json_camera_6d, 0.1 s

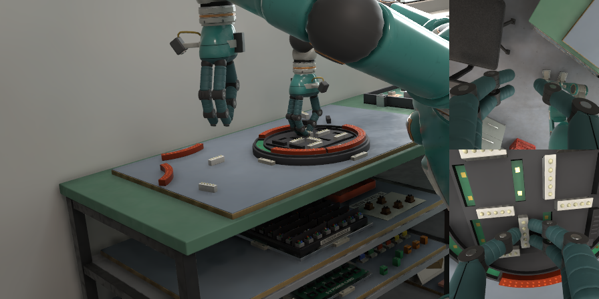R 212 -53 1605, 5 98 22, -80 17 -57, 7, tips 0 -12 145, 12 12 147, -12 13 147. L -1 -59 1025, 7 97 23, 35 -24 91, 24, tips 0 21 145, 12 -20 146, -12 -20 146. Base. Camera 463, -9 -96 -27
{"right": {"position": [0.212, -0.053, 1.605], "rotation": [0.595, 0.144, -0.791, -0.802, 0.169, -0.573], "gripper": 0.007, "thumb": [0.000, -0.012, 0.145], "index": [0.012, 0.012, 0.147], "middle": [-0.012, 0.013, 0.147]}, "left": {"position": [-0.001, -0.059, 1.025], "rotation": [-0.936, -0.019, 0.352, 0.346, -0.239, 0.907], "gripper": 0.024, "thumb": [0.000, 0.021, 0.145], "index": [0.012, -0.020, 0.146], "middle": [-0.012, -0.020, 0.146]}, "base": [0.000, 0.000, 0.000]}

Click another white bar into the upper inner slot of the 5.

{"right": {"position": [0.212, -0.052, 1.606], "rotation": [0.595, 0.142, -0.791, -0.802, 0.169, -0.573], "gripper": 0.010, "thumb": [0.000, -0.014, 0.145], "index": [0.012, 0.014, 0.147], "middle": [-0.012, 0.015, 0.147]}, "left": {"position": [-0.001, -0.059, 1.025], "rotation": [-0.936, -0.019, 0.352, 0.346, -0.238, 0.907], "gripper": 0.023, "thumb": [0.000, 0.021, 0.145], "index": [0.012, -0.020, 0.146], "middle": [-0.012, -0.020, 0.146]}, "base": [0.000, 0.000, 0.000]}
